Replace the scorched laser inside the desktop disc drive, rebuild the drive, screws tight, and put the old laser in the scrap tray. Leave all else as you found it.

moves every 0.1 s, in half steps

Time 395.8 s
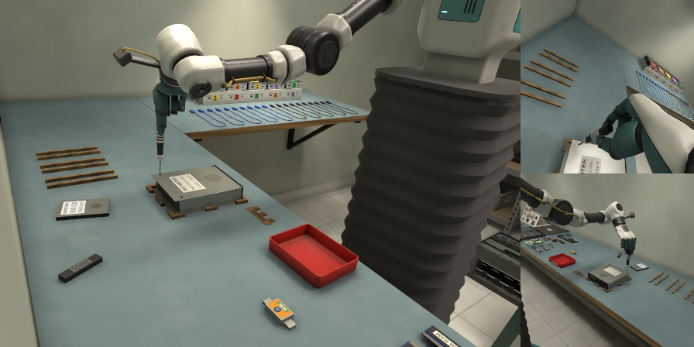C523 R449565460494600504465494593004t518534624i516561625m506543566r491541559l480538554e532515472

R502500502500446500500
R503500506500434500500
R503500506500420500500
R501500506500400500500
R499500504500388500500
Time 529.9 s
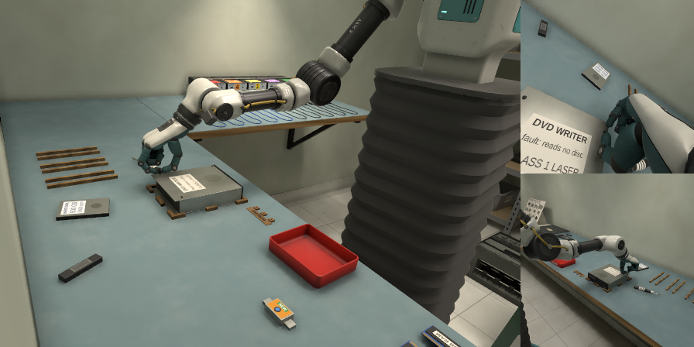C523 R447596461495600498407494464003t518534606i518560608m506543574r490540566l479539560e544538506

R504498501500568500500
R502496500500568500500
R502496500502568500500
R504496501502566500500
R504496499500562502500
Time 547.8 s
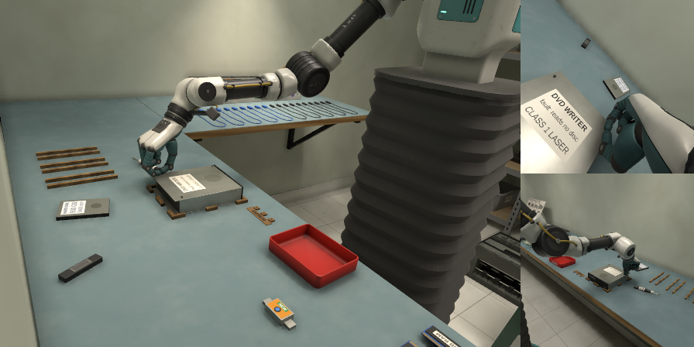C523 R447596460497600496435495424000t517538606i520552608m507545565r490542558l479540553e536534509

hold
hold
Rl500499501
R502494500
R502496500t500503498
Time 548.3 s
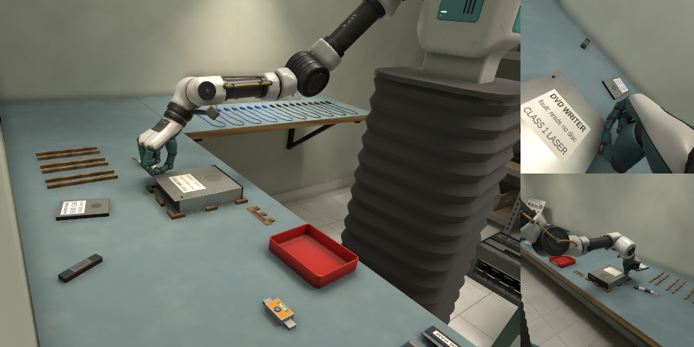C523 R446596460496600496435494424000t518537606i520552608m507545565r490542558l479539553e536533509

R504502501l500499500
R504502499
Rt500502499
hold
hold
Rt500501499i500499499
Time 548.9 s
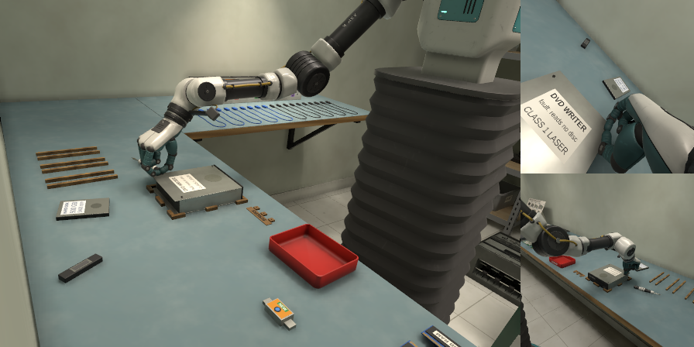C523 R446596460496600496435494424000t518537606i520552607m507545565r490542557l478539553e536533509

Rt501500500i500499500
Rt500498500i500502500
R504498501t500495501i500505500
hold
Rt500497500i500505500m500500501r500500501l500500501
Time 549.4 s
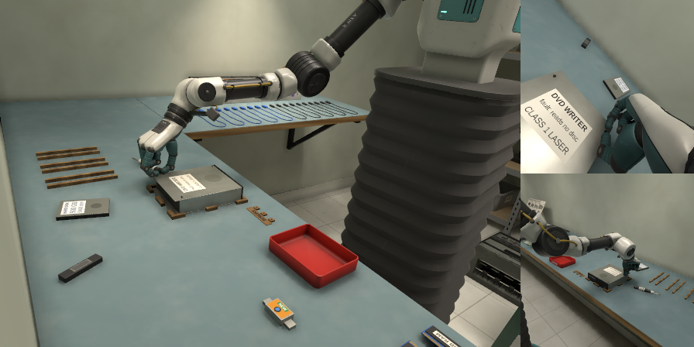C523 R447597460497600496435495424002t518534606i520556607m507545565r490542557l478539553e536534509

hold
hold
hold
Rt500499501
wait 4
R504498501
Rt499499501
hold
hold
R502496500
R502494500t500499501
R502492500
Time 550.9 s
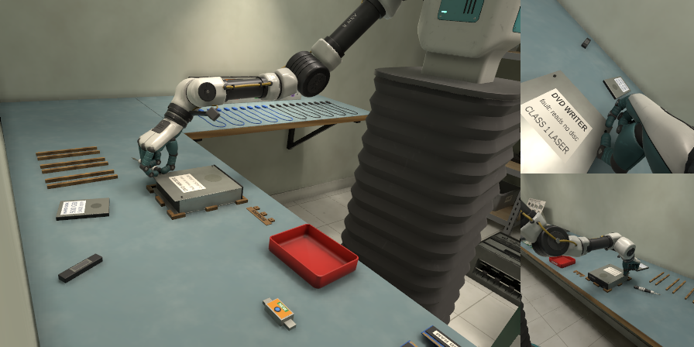C523 R447597460497600496435495424004t517533606i520559607m507545566r490542558l478539554e536534509

hold
Rt500501500i499500500m500499501r500499501l500500501
Rt500502500m500499505r500500502l501500503
Rm500500506r500501504l501501503
Ri499501501m500500506r500500504l501501503
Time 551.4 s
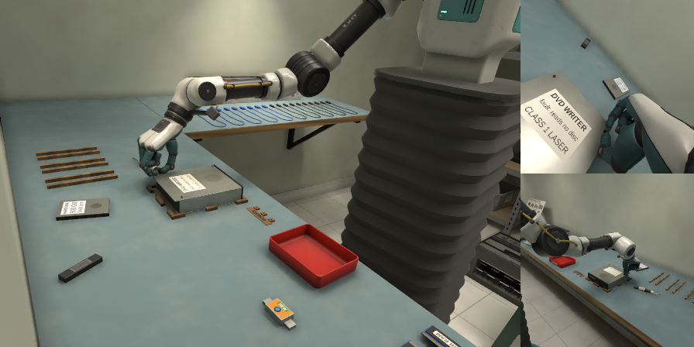C523 R447596460497600496435495424003t518534607i519559607m507544571r490542562l479539557e536534509

R504496499500514500500l500500502
R504496501500540500500l500500502
R504496501500560500500m500500501r500500502
R504496501500566502500
R504496501500568502500r500499501
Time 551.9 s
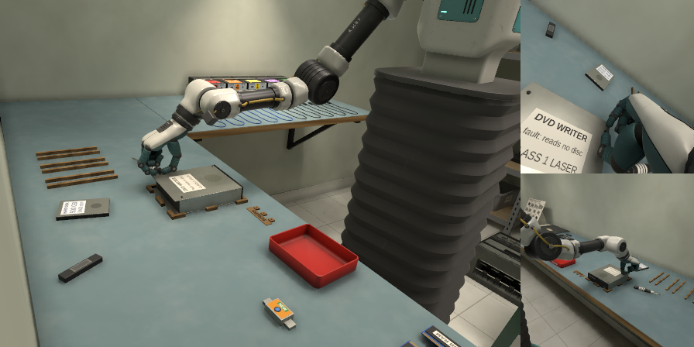C523 R447596461495600497410494458003t518534607i518560608m507543574r490542565l478539559e543538506

R504496501502568502500r500499501
R502496500502568500500
R502498498500568500500r500499501
R502496498500568502500
R504496501502568500500
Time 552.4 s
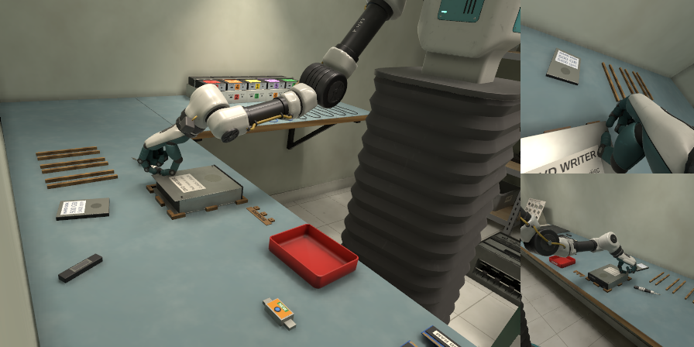C523 R447596461494600501402494518003t518534607i518560608m507543574r490540566l479539559e545538495

R504494501502552500500
R504496501500526502500
hold
R502496500
hold
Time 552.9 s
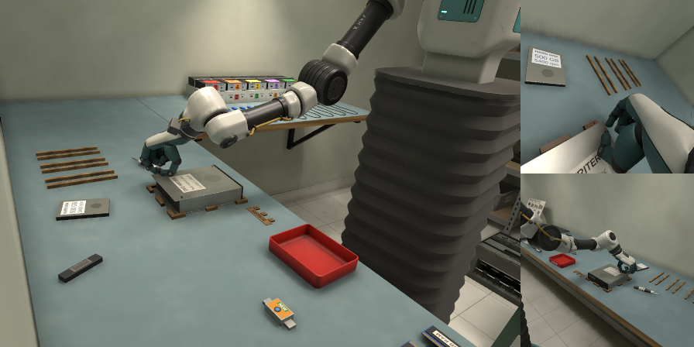C523 R447596461494600502407494535003t518534607i518560608m507543574r490540566l479539559e544535489

hold
hold
hold
R504496501
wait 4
R502498498
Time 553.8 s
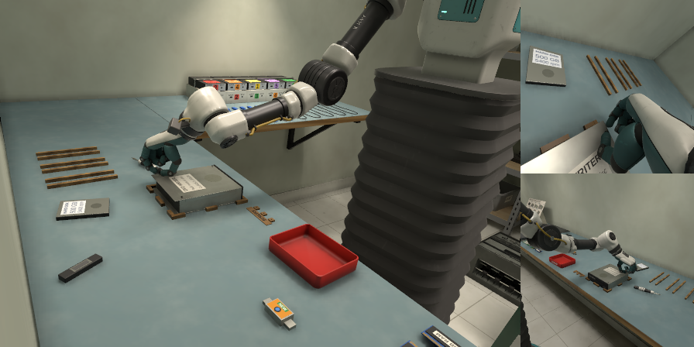C523 R447596461494600502406494535003t518534607i518560608m507543574r490540566l479539559e544535489

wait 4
R504498501
hold
R502498500
R502498500
hold
hold
R502496500
R502494500
R502494502
hold
hold
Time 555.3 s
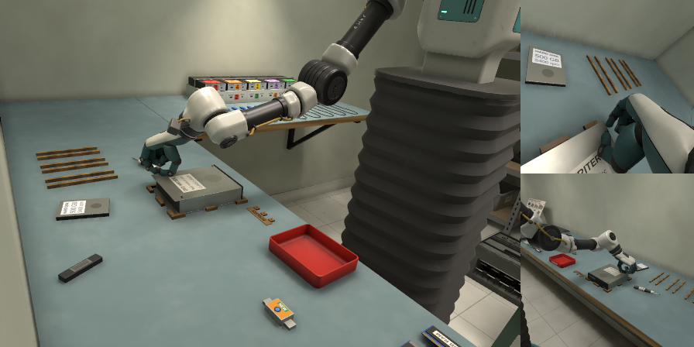C523 R447596461494600502406494535002t518535607i518560608m507543574r490540566l479539559e544535489

R504496501
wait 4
R502498500
hold
hold
R502494500
hold
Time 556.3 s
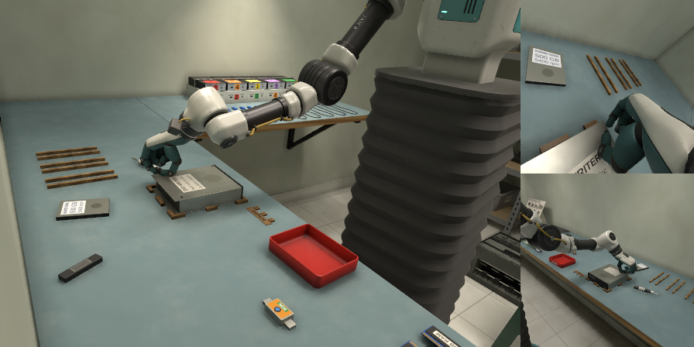C523 R447596461494600502406494535002t518535607i518560608m507543574r490540566l479539559e544535489

R502494498
R502496498
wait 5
R502498500
hold
hold
hold
hold
R504498501
hold
hold
Rt500504500i501495500
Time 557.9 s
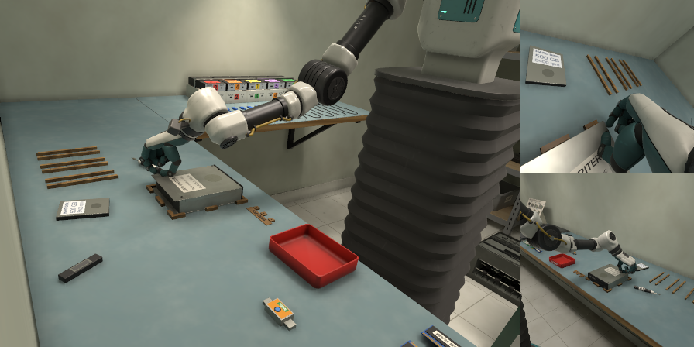C523 R447597461494600502406494535002t518535606i518560608m507543574r490540566l479539559e544535489

hold
Ri501494500
Rt500497500i500495500
Rt500499499i500499499r500500499
Rt500502498i500498498m500500497r500500497l501500497
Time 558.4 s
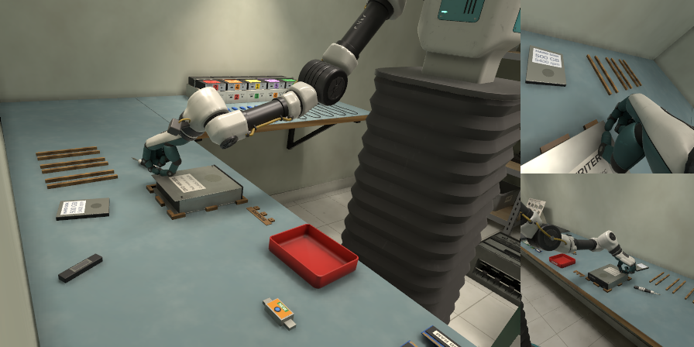C523 R447597461494600502406494535000t518536606i519553608m507544574r490540566l479539559e544535489

R502498498
Rt500504499i500497499m500500497r500500497
Rt500503500m500500497r500500497l500500498
Rm500500497r500500497l500500498
Rt501503499i501497498m500500497r500500497l500500498
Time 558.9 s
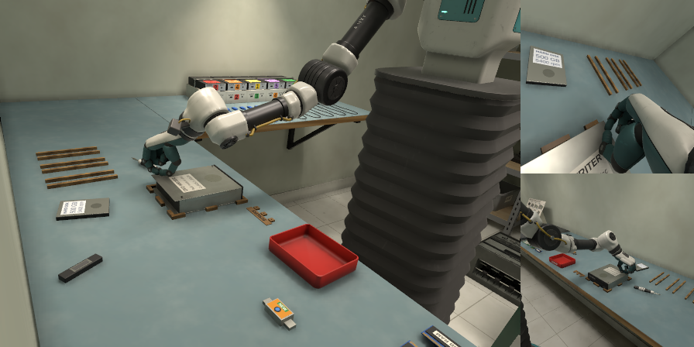C523 R447597461494600502406494535000t517538606i519553608m507544568r490540561l479539555e544535489

Rl501499499
hold
hold
hold
Ri500497499
hold
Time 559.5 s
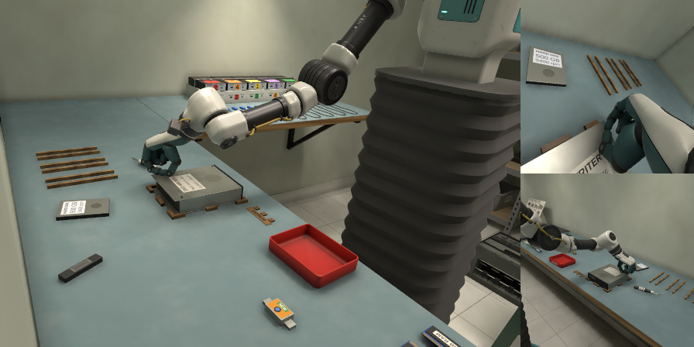C523 R447597461494600502406494535000t518538605i519553607m507544567r491540560l479538554e544535489

hold
hold
hold
hold
R502496500
hold
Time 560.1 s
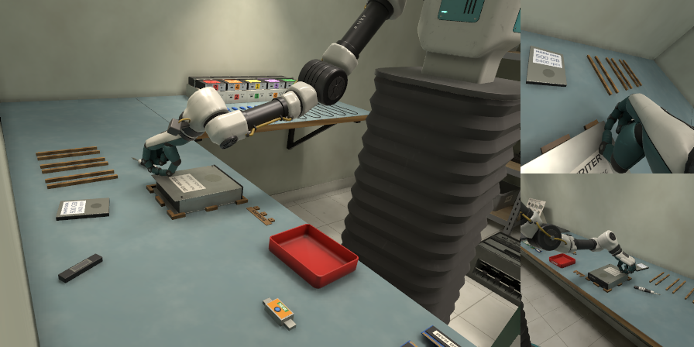C523 R447597461494600502406494535000t518538605i519552608m507544567r491540560l479538554e544535489

hold
R502496500500474500500
R502498500500446500500
R502498502500434500500
R500496502500434500500
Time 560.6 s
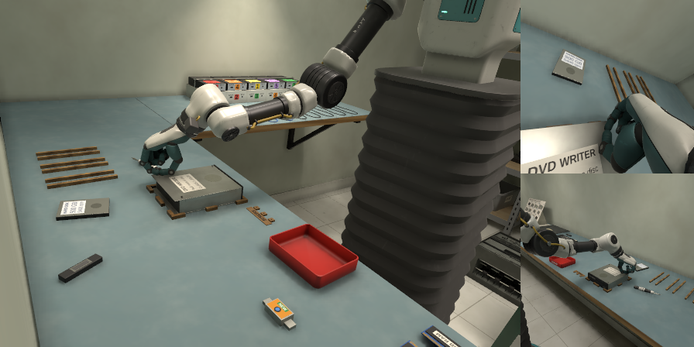C523 R447597461494600500400494499000t518538605i519552608m507544567r491540560l479538554e546538496

R500496502500434500500
R500496500500432500500
R500498500498432500500
R500496500498432500500
R500496500500432500500l500499500
